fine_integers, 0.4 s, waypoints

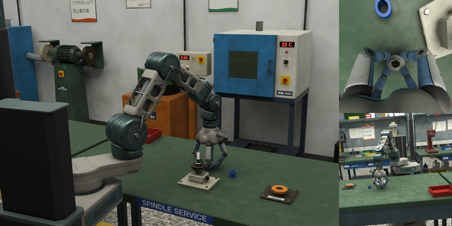R 528 -306 27, 0 1 -100, -20 98 1, 44, tips 0 -31 157, 32 0 157, 0 32 157, -31 0 157. Base. Camera -1013 -762 678, 89 37 -26, 37 -93 -2
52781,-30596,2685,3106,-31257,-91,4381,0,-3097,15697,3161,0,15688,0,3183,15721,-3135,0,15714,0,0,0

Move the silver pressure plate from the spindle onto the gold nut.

52820,-30561,3891,2997,-31265,-86,7361,0,-5060,15711,5128,0,15714,0,5058,15745,-5000,0,15736,26,0,-8
